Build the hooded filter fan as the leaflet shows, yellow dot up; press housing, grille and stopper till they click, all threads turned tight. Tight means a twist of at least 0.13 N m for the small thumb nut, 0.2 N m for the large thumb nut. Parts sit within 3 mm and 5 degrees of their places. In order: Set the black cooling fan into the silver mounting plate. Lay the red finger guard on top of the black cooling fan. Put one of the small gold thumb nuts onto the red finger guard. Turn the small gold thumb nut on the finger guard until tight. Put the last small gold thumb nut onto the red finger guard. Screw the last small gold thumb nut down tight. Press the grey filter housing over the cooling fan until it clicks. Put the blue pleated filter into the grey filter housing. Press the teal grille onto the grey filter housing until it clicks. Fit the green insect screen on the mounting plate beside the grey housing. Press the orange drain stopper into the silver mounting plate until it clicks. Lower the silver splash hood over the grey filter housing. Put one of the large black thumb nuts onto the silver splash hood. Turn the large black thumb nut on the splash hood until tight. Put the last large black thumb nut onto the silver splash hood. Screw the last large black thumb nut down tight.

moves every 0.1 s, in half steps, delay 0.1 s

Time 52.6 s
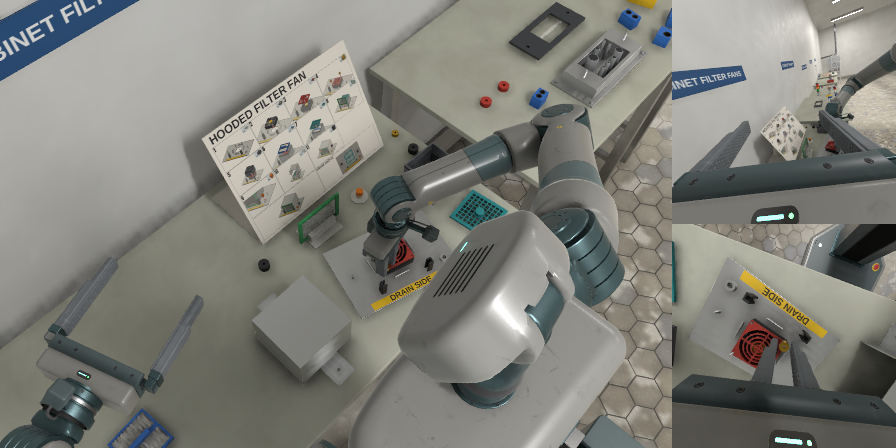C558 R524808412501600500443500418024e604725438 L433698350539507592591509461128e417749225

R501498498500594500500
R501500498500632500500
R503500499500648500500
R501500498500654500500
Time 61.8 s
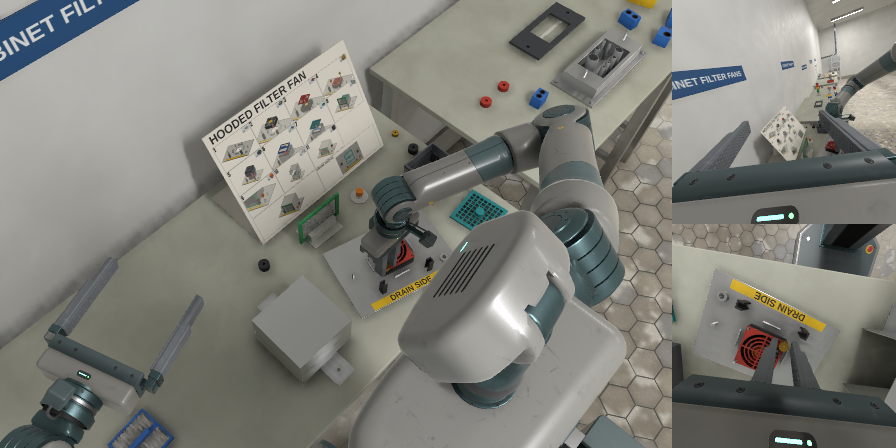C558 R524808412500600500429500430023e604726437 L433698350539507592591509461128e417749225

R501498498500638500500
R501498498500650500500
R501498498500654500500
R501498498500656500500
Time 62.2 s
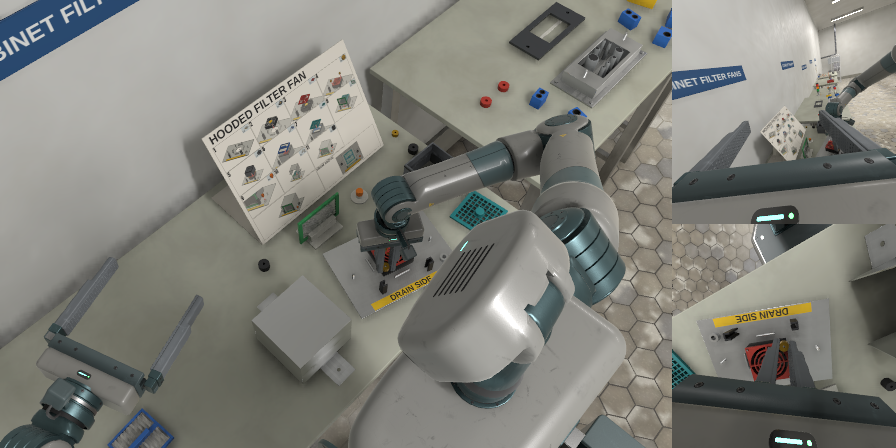C558 R524808412500600500400500492017e605730435 L433698350539507592591509461128e417749225

R501498498500656500500
R501498498500656500500e507546465
R501498498500654500500
R501498498500654500500
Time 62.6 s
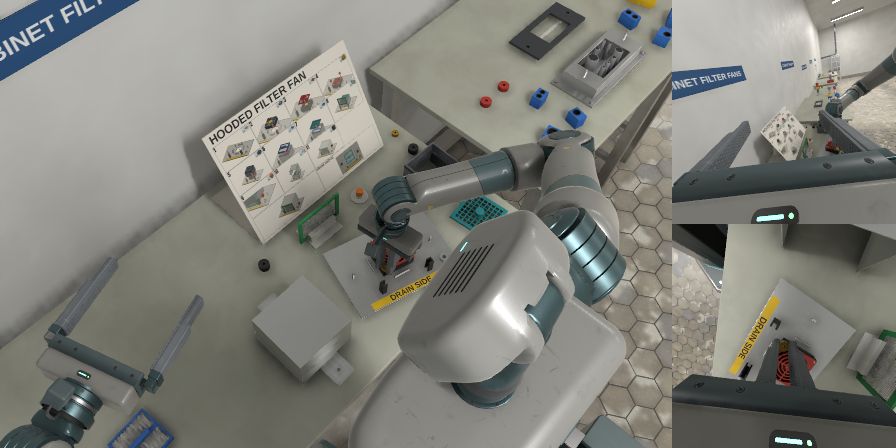C558 R524808412500600500428500569017e607735430 L433698350539507592591509461128e417749225

R501498498500656500500
R501498498500656500500
R501498498500640500500
R501498498500562500500
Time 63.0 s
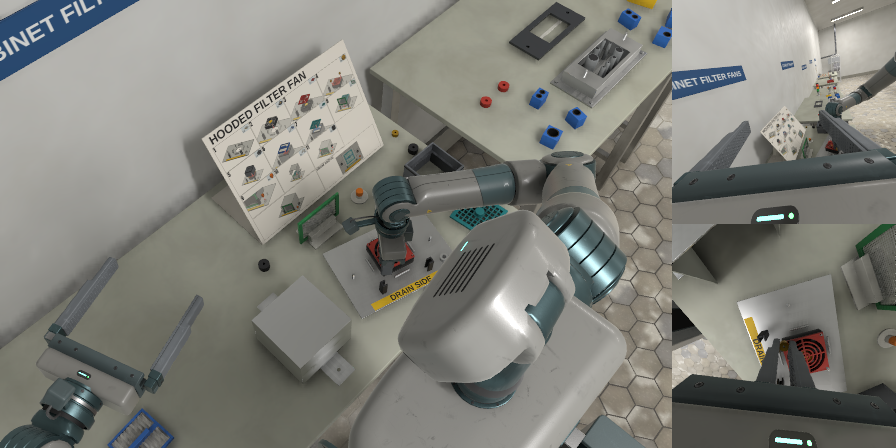C558 R524808412500600500503500600017e608743424 L433698350539507592591509461128e417749225

R501498498500472500510
R501498498500398500507
R501498498500362500500
R503498499500350500500
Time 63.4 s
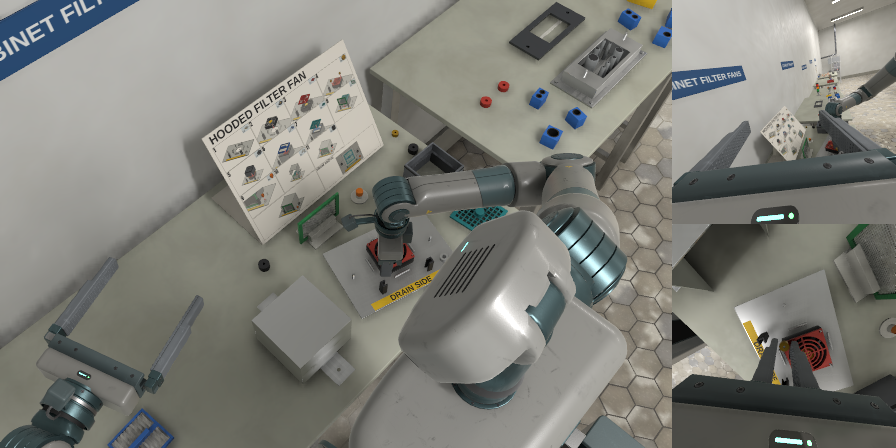C558 R524808412500600499503500600024e608744424 L433698350539507592591509461128e417749225

R503498499500346500500
R503498499499346502500
R501498498499346502500
R501500498500346500500
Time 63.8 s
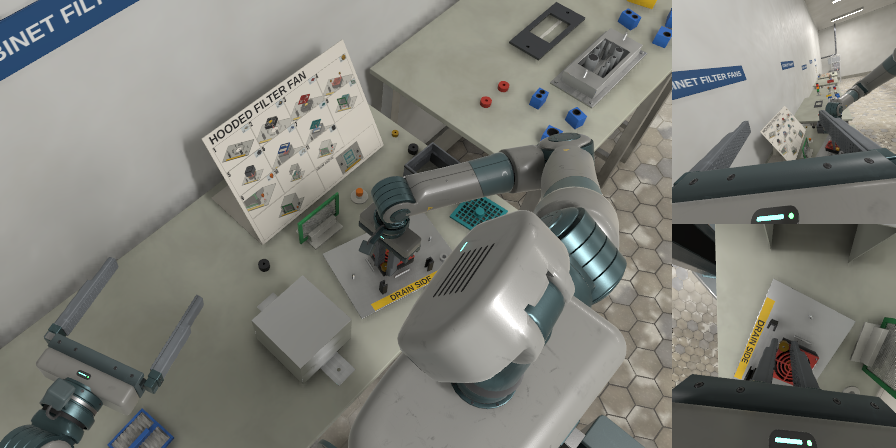C558 R524808412500600500429500570024e607736430 L433698350539507592591509461128e418749225

R501498498500344500500
R501498498500344500500
R503498499500344500500
R503498499500346500500
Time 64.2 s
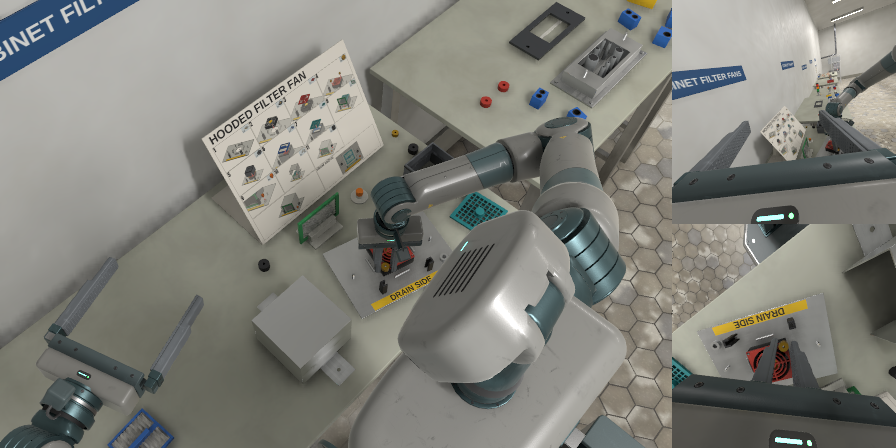C558 R524808412500600500401500484024e605730434 L433698350539507592591509461128e418749225

R503498499500352500500
R501498498498392499500
R501498498498436499500
hold
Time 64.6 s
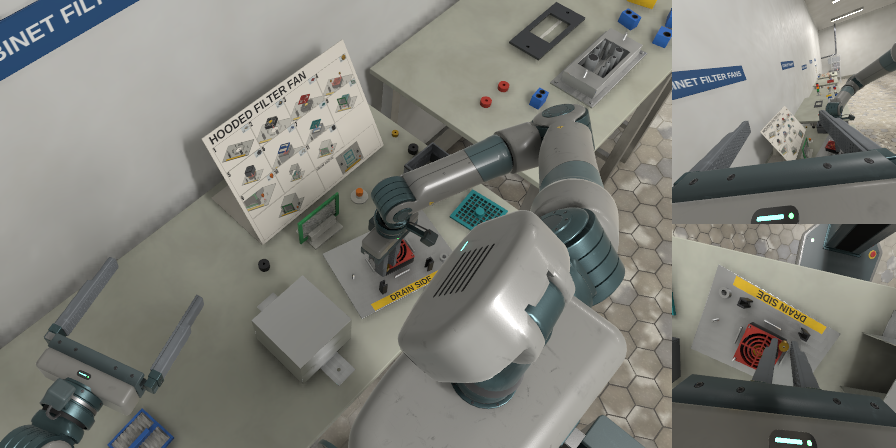C558 R524808412500600500437500422024e604725437 L433698350539507592591509461128e418749225

hold
hold
hold
R501498498502546501490
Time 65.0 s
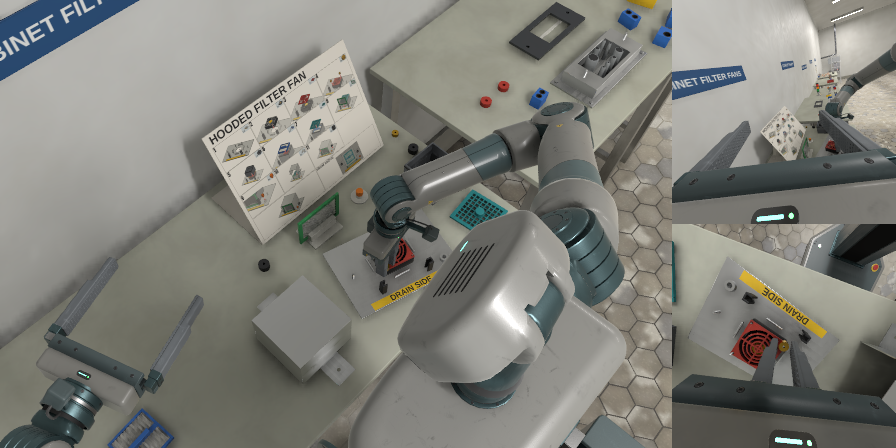C558 R524808412501600499443500418024e603725438 L433698350539507592591509461128e418749225

R501498498502594501500
R501500498500632500500
R501500498500648500500
R501500498500654500496
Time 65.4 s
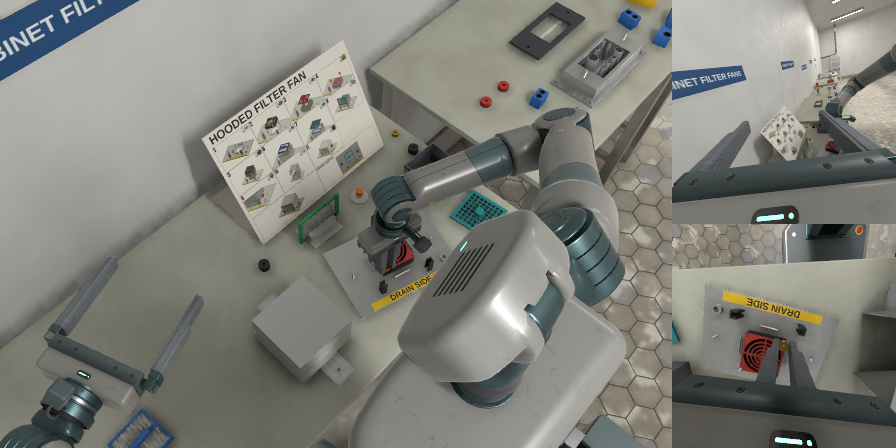C558 R524808412500600500417500444017e604727436 L433698350539507592591509461128e417749225

R501500498500656500500
R501500498500656500500
R501500498500654500500
R501498498500654500500
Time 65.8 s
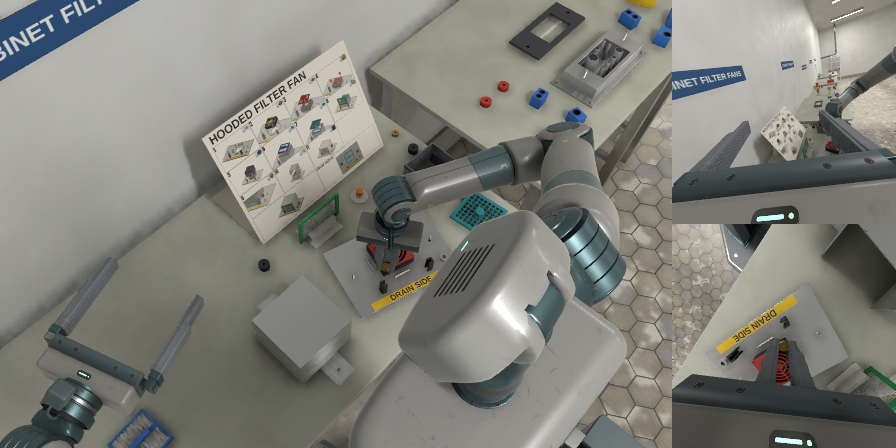C558 R524808412500600500406500534017e606732433 L433698350539507592591509461128e417749225

R501498498500656500500
R501498498500656500500e506550462
R501498498500656500500
R501498498500656500500
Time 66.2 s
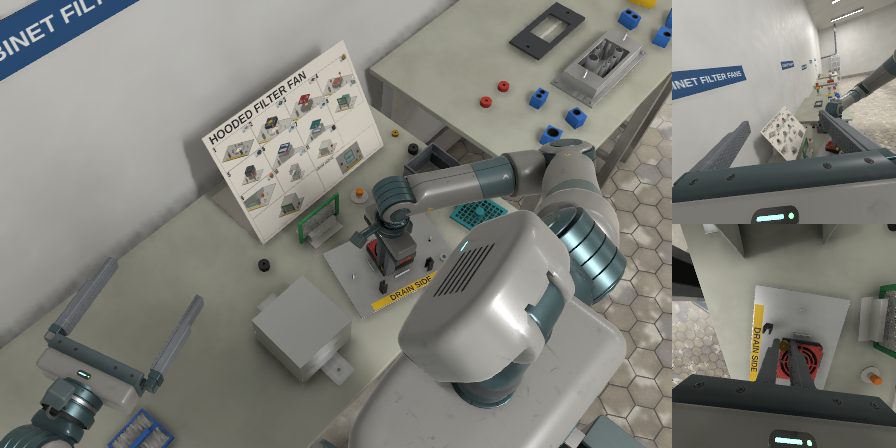C558 R524808412500600500452500588017e608738428 L433698350539507592591509461128e417749225

R501498498500640500500
R501498498500562500500
R501498498500472500510
R501498498500398500507
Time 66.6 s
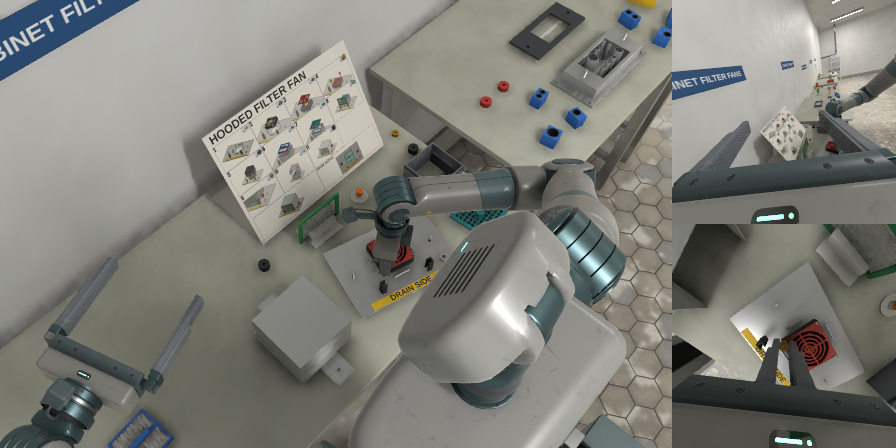C558 R524808412500600500522500597017e609746422 L433698350539507592591509461128e417749225

R501498498500362500500
R503500499500350500500
R503500499500346500500
R503498499500346500500
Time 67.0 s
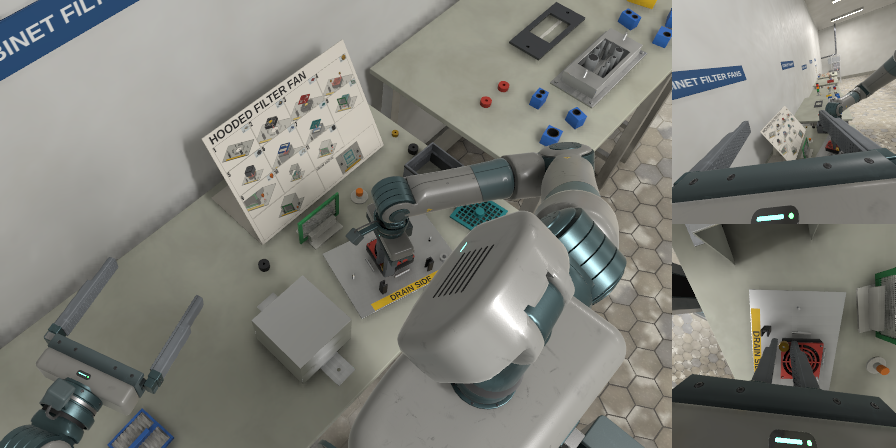C558 R524808412500600500454500589024e607740427 L433698350539507592591509461128e417749225

R501498498499344502500
R501498498499344502500
R501498498500344500500
R501498498500346500500
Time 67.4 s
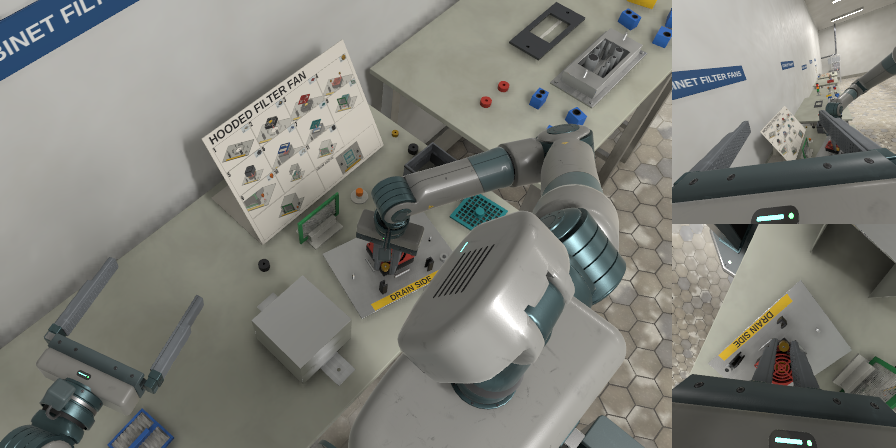C558 R524808412500600500403500525024e606733432 L433698350539507592591509461128e417749225

R503498499500346500500
R503498499498346499500
R503498499500360500500
R501498498500438500500
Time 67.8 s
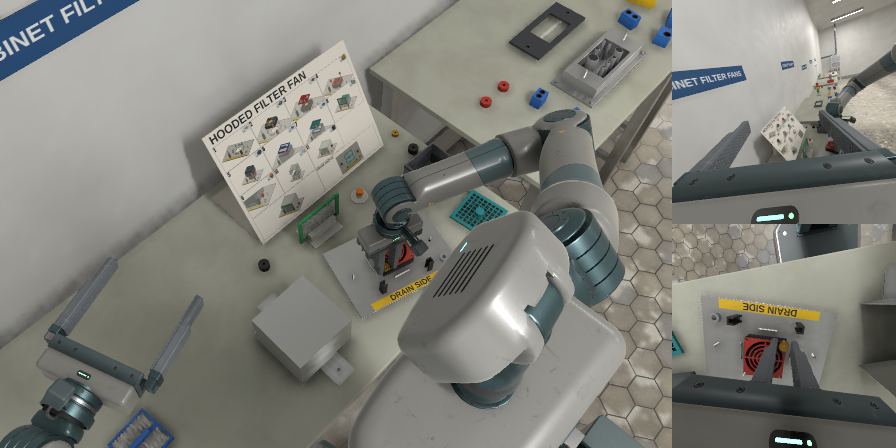C558 R524808412500600500416500445024e605728436 L433698350539507592591509461128e417749225

R501498498500528500490
R501498498500602500500
R501498498500638500500
R501498498500650500500
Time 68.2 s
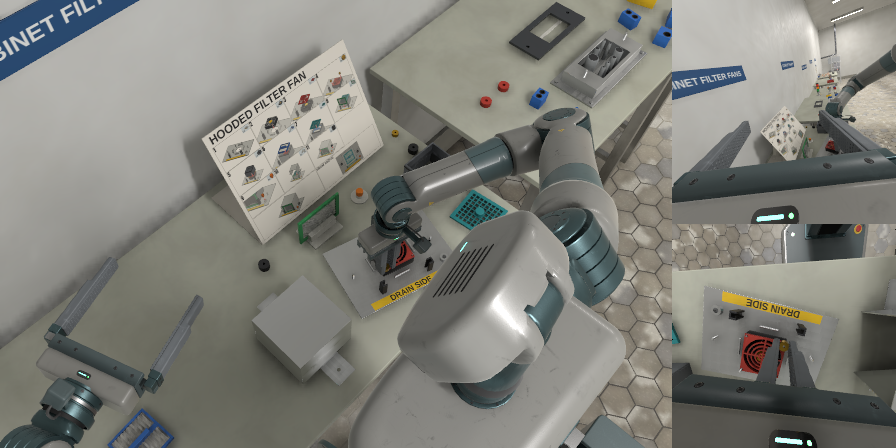C558 R524808412500600500416500445017e604727437 L433698350539507592591509461128e417749225

R501498498500654500500
R501498498500654500496
R501498498500656500500
R501498498500656500500
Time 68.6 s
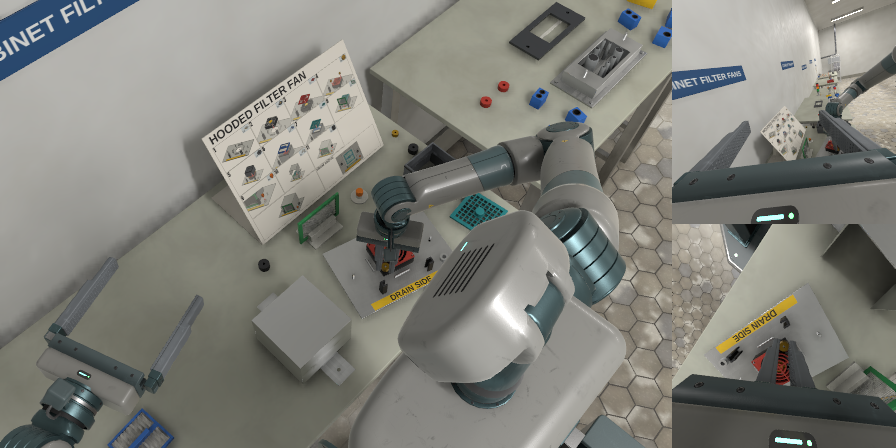C558 R524808412500600500403500523017e606732433 L433698350539507592591509461128e417749225

R501498498500656500500
R501498498500654500500
R501498498500654500500
R501498498500656500500e503552455
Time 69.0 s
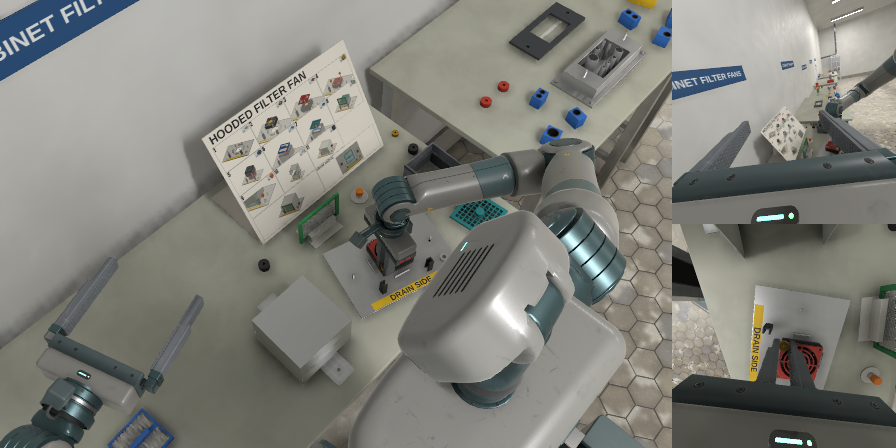C558 R524808412500600500462500592017e608738428 L433698350539507592591509461128e417749225

R501498498500640500500
R501498498500564500500
R501498498500472500510
R501498498500398500507
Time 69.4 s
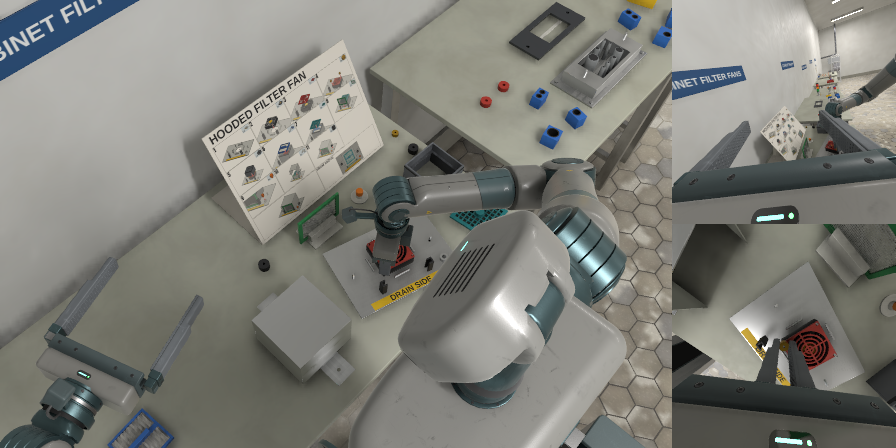C558 R524808412500600499522501597017e608745422 L433698350539507592591509461128e417749225

R501498498500362500500
R503500499500350500500
R503498499500346500500
R504498498499346502500
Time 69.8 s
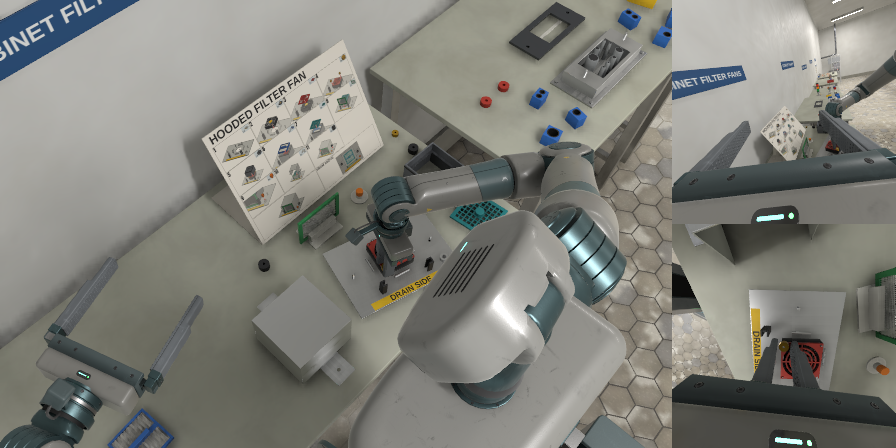C558 R524808412501600500454500589024e607740427 L433699350539507592591509461128e417749225

R502498497499344502500
R501498498499344502500
R503498499500344500500
R501498498500346500500
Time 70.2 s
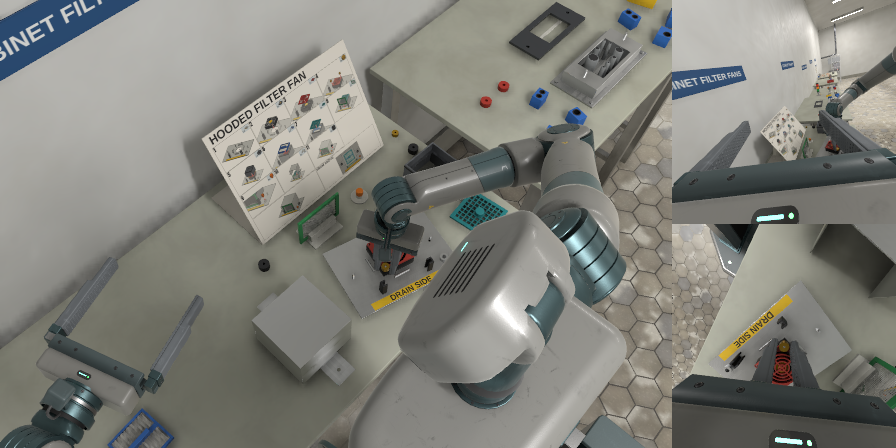C558 R524808412500600500403500525024e606733432 L433698350539507592591509461128e417749225

R503498499500346500500
R501498498500346500500
R503498499500352500500
R501498498500390500500
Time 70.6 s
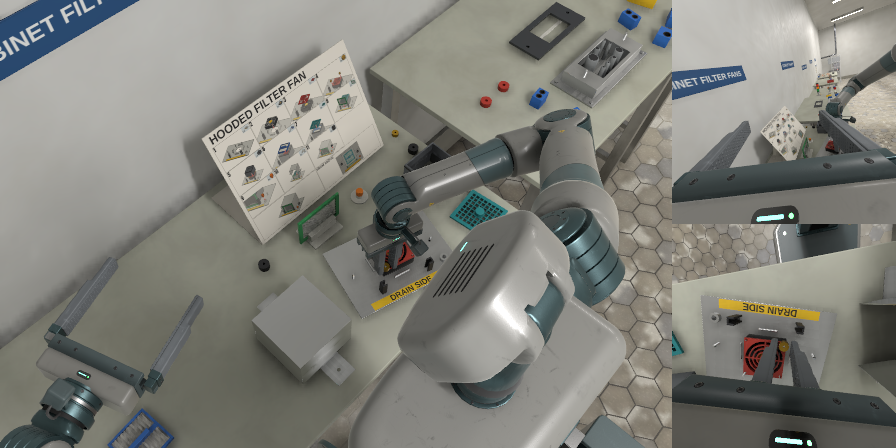C558 R524808412500600500416500445024e605727436 L433698350539507592591509461128e417749225

hold
hold
hold
R501498498500498500500
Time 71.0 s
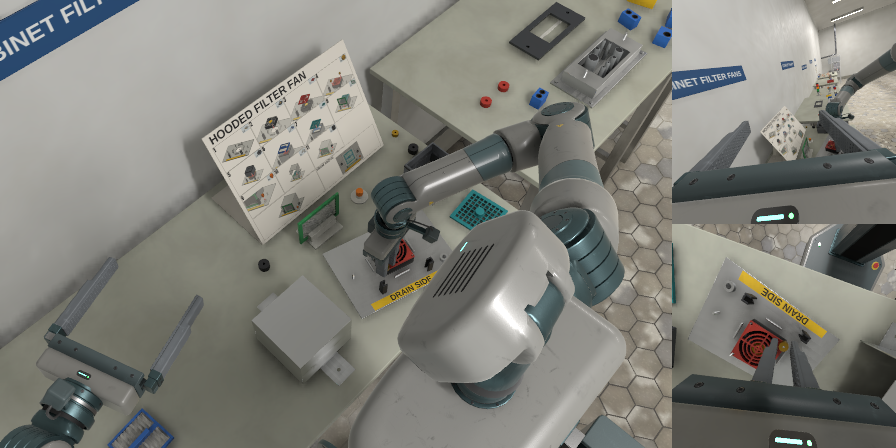C558 R524808412500600500442500419024e604725438 L433698350539507592591509461128e417749225

hold
hold
R500498500500546500490
R500498500500594500500
R501500498500632500500
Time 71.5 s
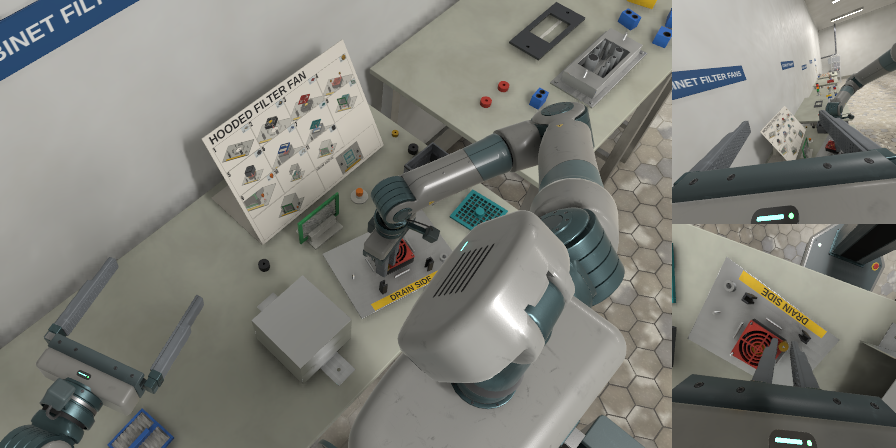C558 R524808412500600500440500420016e604725438 L433698350539507592591509461128e417749225

R501500498500648500500
R502500497500652500500
R501500498500656500500
R501500498500656500500
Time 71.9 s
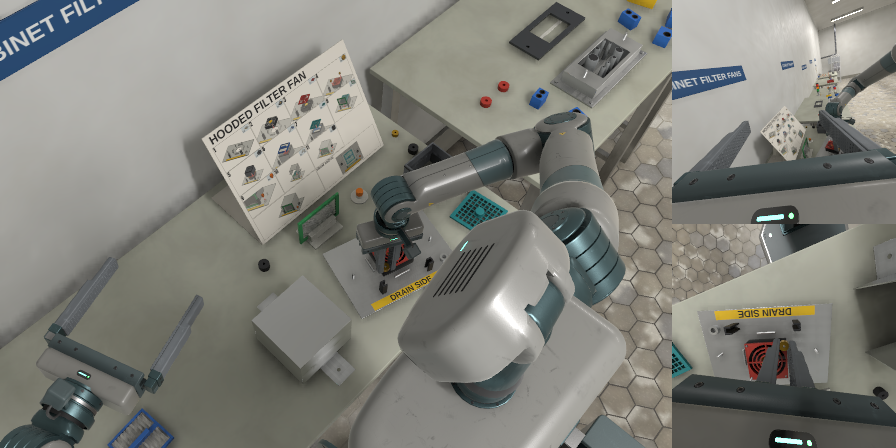C558 R524808412500600500402500482016e605729435 L433698350539507592591509461128e417749225

R501500498500656500500
R501500498500656500500
R501500498500650500497
R501500498500624500500
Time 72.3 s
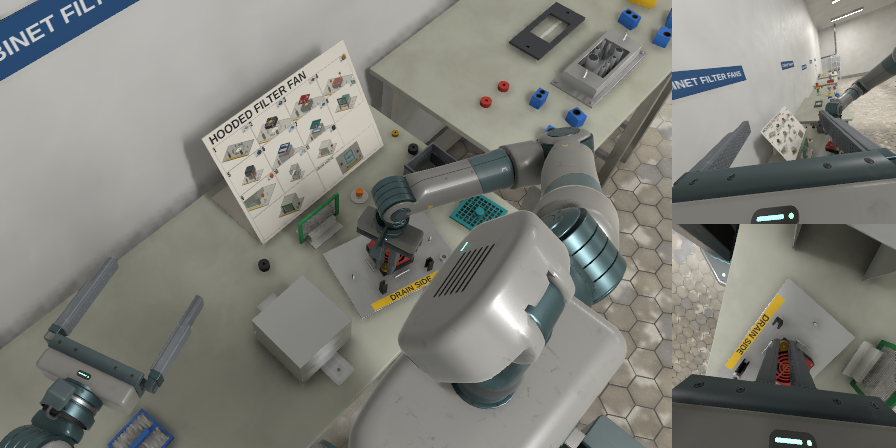C558 R524808412500600500420501561018e607735431 L433698350539507592591509461128e417749225

R503500499500594500500
R501500498500570500496
R501500498500558500500
R501498498501554498500
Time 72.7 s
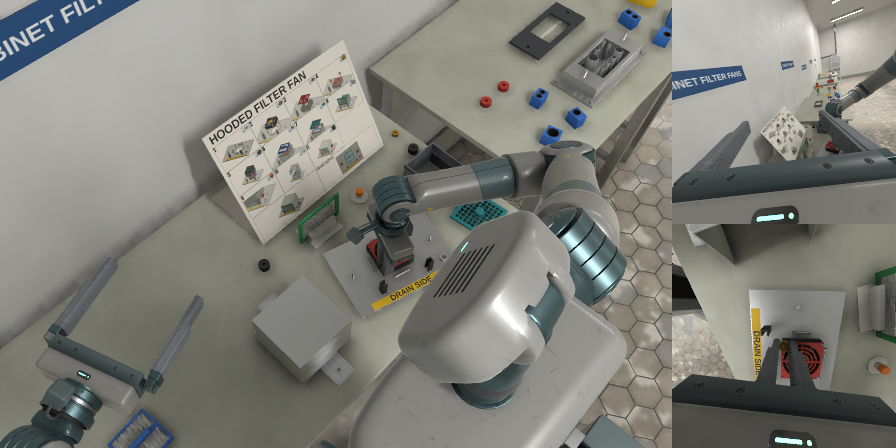C558 R524808412500600499464501593016e608739427 L433698350539507592591509461128e417749225

R503498499501554498500
R503498499500552500500
R501498498500552500500
R501498498502552501500
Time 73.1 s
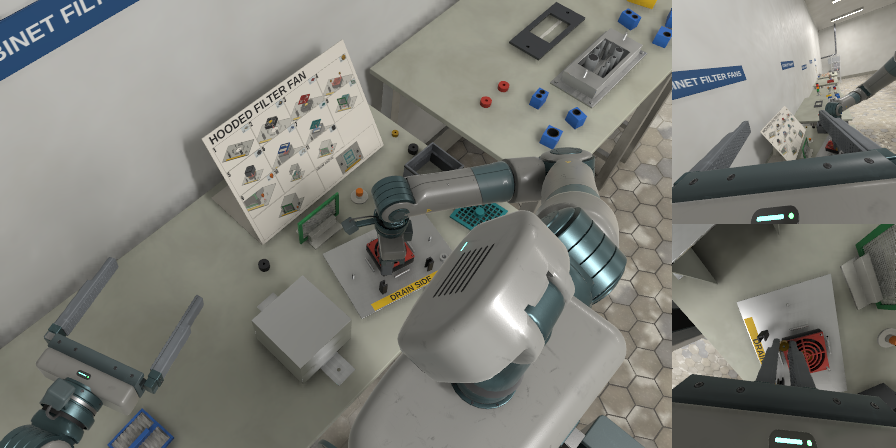C558 R524808412501600499496501600017e608742425 L433698350539507592591509461128e417749225

R501500498502552501500
R501500498500552500500
R503500499500542500500
R501500498500490500500
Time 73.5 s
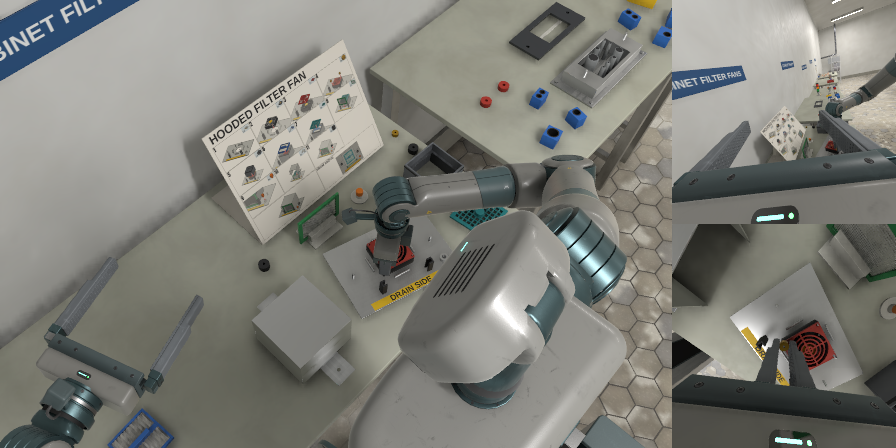C558 R524808412500600500524500597017e608744423 L433698350539507592591509461128e417749225

R501498498500430500510
R501498498500380500507
R503498499500356500500
R503498499500348500500
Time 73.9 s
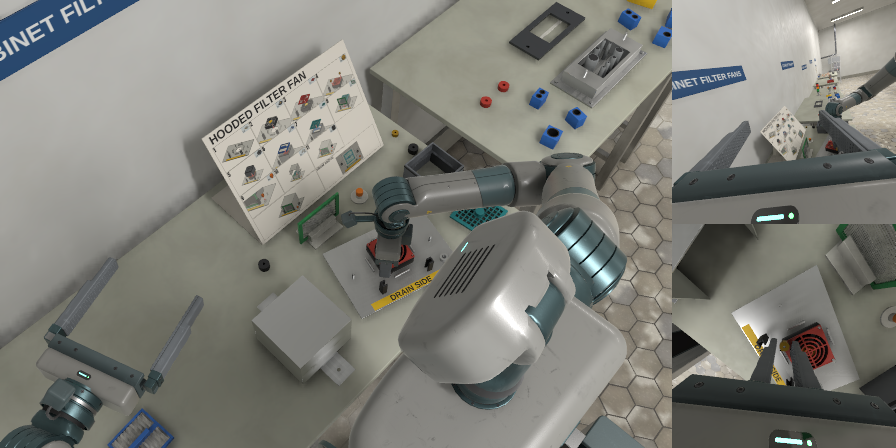C558 R524808412500600500513500599027e608743425 L433698350539507592591509461128e417749225

R501498498500346500500
R503498499500344500500
R501498498499344502500
R503498499497344501500
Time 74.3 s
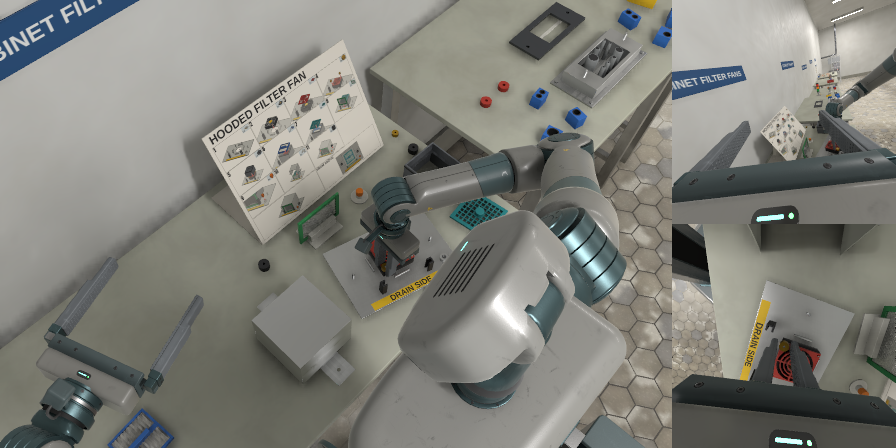C558 R524808412500600500429500570024e607736430 L433698350539507592591509461128e417749225

R503498499498346499500
R501498498500346500500
R501498498500346500500
R501498498500344500500
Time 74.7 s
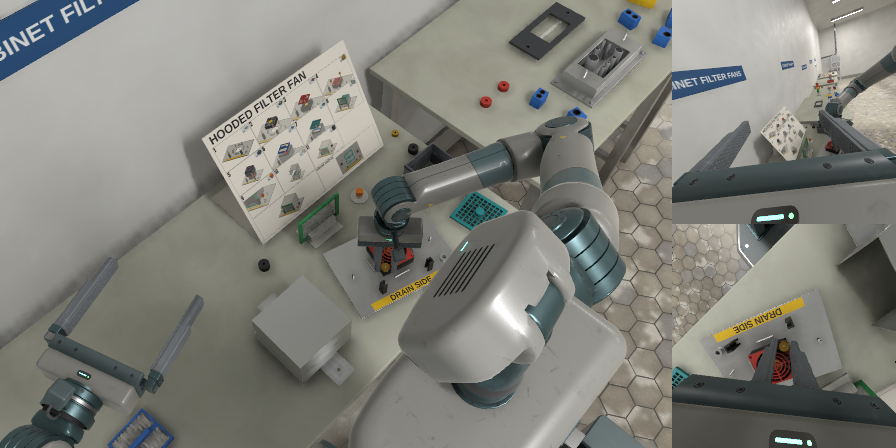C558 R524808412500600500400500494024e605730435 L433698350539507592591509461128e417749225

R501498498500360500500
R501500498500436500500
R501500498500528500490
R503500499500602500500
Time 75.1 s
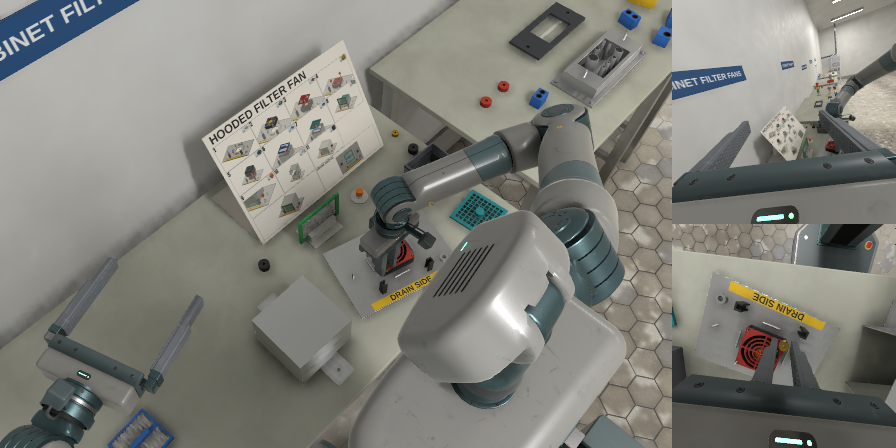C558 R524808412500600500430500429024e604725438 L433698350539507592591509461128e417749225

R501498498500638500500
R501498498500650500500
R501498498500654500496
R501498498500656500500
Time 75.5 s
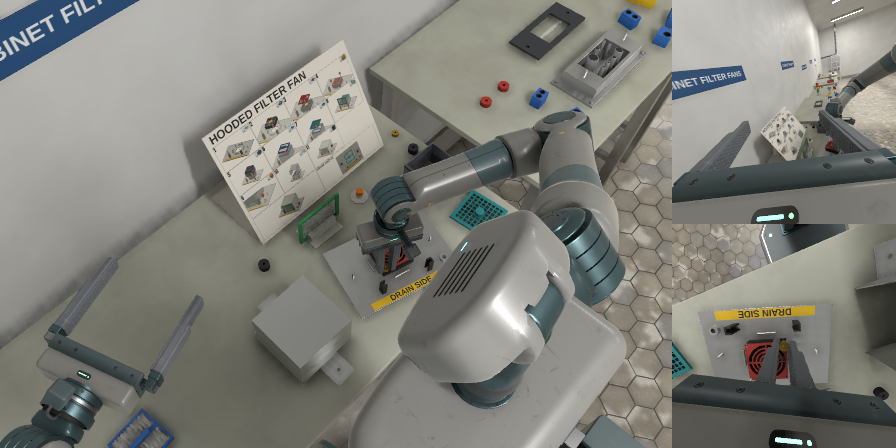C558 R524808412501600500404500472017e605729435 L433698350539507592591509461128e417749225

R501498498500482500500
hold
hold
hold
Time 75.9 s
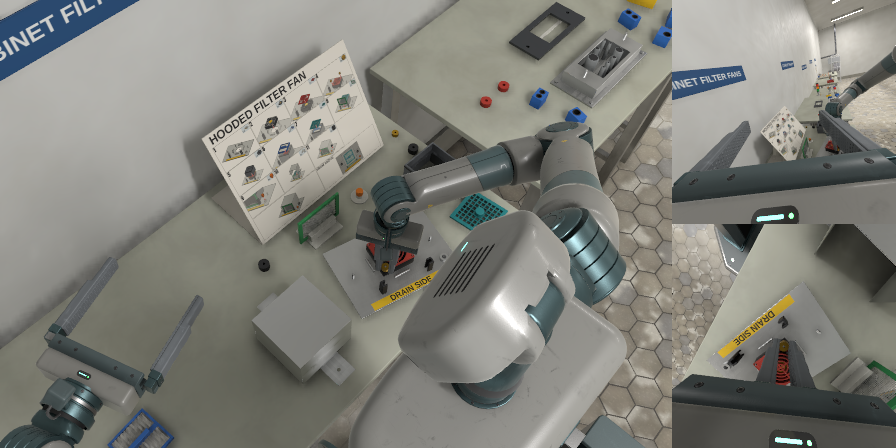C558 R524808412501600500403501523017e606732433 L433698350539507592591509461128e417749225

R501498498500476500500
R501498498500494500490
R501498498500508500500
R501498498500522500500
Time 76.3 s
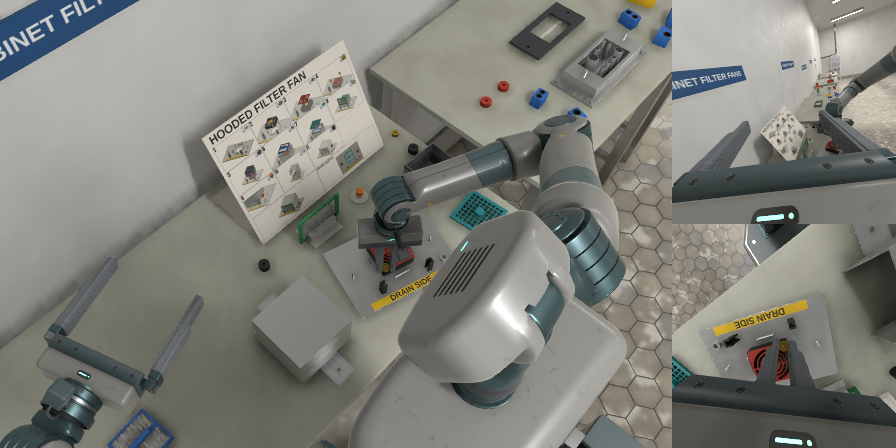C558 R524808412501600500400501494016e605730435 L433698350539507592591509461128e417749225

R501498498500532500500
R501498498500538500500
R501498498500540500500
R501498498500540500500
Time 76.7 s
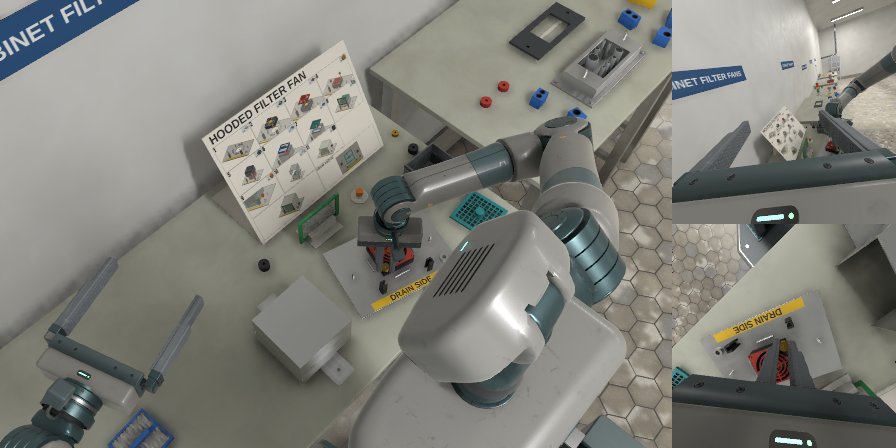C558 R524808412501600499400501507016e605731434 L433698350539507592591509461128e417749225

R501498498500538500500
R501498498502538501500
R503500499502540501500
R503500499500538500500
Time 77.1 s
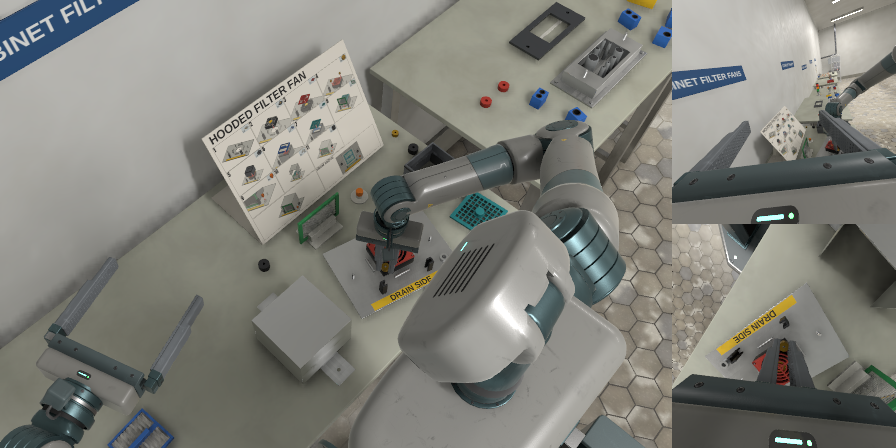C558 R524808412500600499404501528016e606732433 L433698350539507592591509461128e417749225

R503500499500532500500
R501500498500524500500
R501500498500518500500
R501498498500516500500
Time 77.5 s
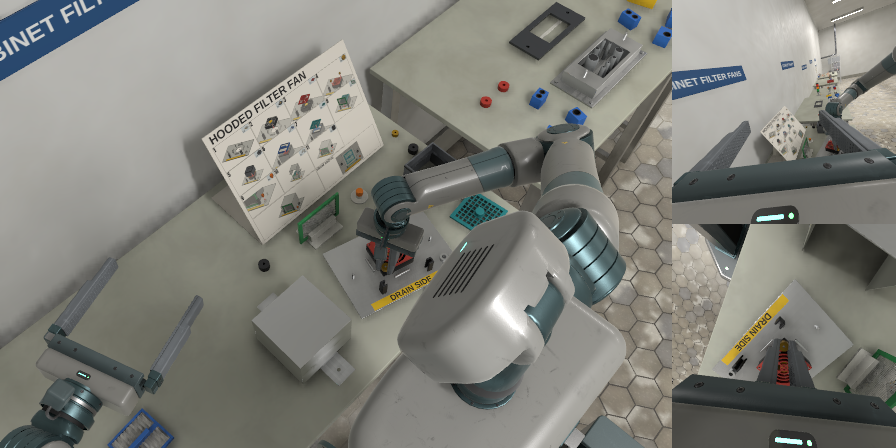C558 R524808412500600500410500544016e606733432 L433698350539507592591509461128e417749225

R501498498500514500500
R501498498500514500500
R503498499500514500500
R503498499500514500500
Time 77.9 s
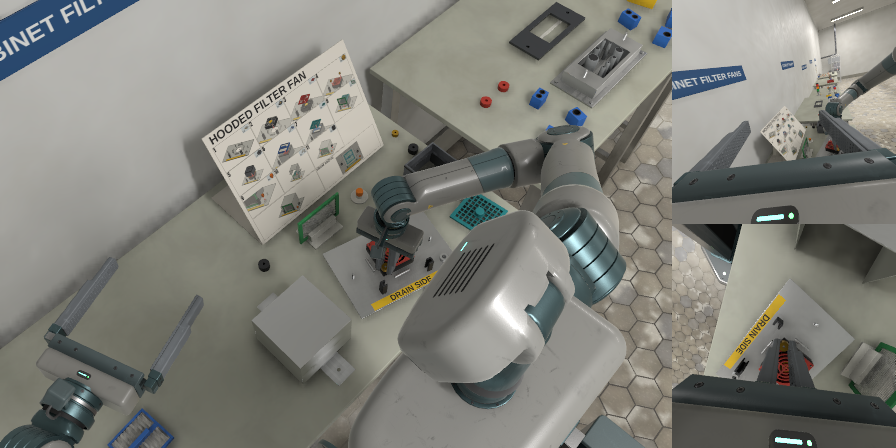C558 R524808412500600500413500550015e606734432 L433698350539507592591509461128e417749225

R503498499500514500500
R503498499501516498500
R503498499501516498500
R503498499501514498500
